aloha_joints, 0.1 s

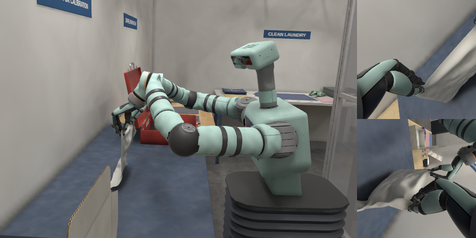R joints 87 56 -46 98 106 -72 -23, 599 -82 216, 61 1 -79, -3 100 0, 0, tips 12 34 105, 18 45 106, 4 45 107. L joints 94 45 -46 93 99 -121 99, 601 95 218, 1 0 -100, -100 0 -1, 0, tips 10 -35 105, 19 -39 104, 5 -42 107. Torso joints 187. Base. Camera 389 1188 528, 1 -97 -23, -100 -2 4
[1.649, 0.785, -0.812, 1.616, 1.730, -2.103, 1.731, 0.00, 0.010, -0.035, 0.105, 0.019, -0.039, 0.104, 0.005, -0.042, 0.107, 1.525, 0.984, -0.805, 1.714, 1.844, -1.262, -0.403, 0.00, 0.012, 0.034, 0.105, 0.018, 0.045, 0.106, 0.004, 0.045, 0.107, 0.187, 0.000, 0.000, 0.000]

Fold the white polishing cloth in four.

[1.630, 0.830, -0.834, 1.731, 1.773, -2.120, 1.819, 0.01, 0.014, -0.054, 0.097, 0.016, -0.029, 0.099, 0.004, -0.032, 0.102, 1.503, 1.023, -0.812, 1.805, 1.854, -1.262, -0.332, 0.00, 0.014, 0.048, 0.100, 0.017, 0.037, 0.103, 0.004, 0.037, 0.103, 0.187, 0.000, 0.000, 0.000]
